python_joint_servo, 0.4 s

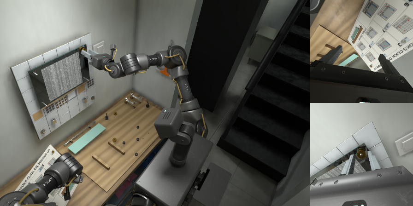R joints 136 26 -109 100 -59 -46 -1, 702 -189 650, 100 -5 0, -5 -94 -34, 39. L joints 127 40 -121 139 -61 -11 -53, 468 239 266, 41 -11 -90, 78 55 29, 110. Torso joints 757. Base. Camera -57 506 1315, 31 -64 -70, -84 -54 12
right.servo_j([2.379, 0.450, -1.902, 1.739, -1.028, -0.798, -0.015])
right.gripper.move(0.039)
left.servo_j([2.218, 0.703, -2.109, 2.424, -1.068, -0.186, -0.932])
left.gripper.move(0.110)
torso.move(0.757)
base.move(0.000, 0.000, 0.000)

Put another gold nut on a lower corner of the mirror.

right.servo_j([2.395, 0.493, -1.855, 1.934, -1.221, -0.699, 0.245])
left.servo_j([2.212, 0.700, -2.110, 2.420, -1.067, -0.190, -0.934])
torso.move(0.759)
